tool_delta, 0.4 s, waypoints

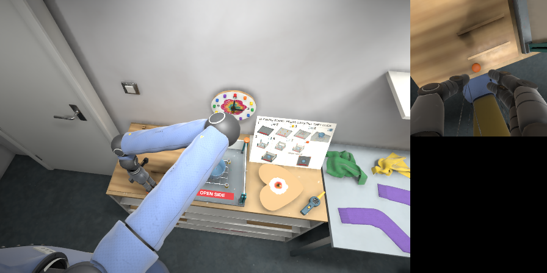R -319 1188 442, 5 100 -3, 85 -6 -53, 38, tips 0 -31 177, 15 29 178, -15 29 179. Base. Camera 1312, 0 85 53, 100 0 0

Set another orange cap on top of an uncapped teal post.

R497494556502500500499t500500500i500500500m500500500 B500500500
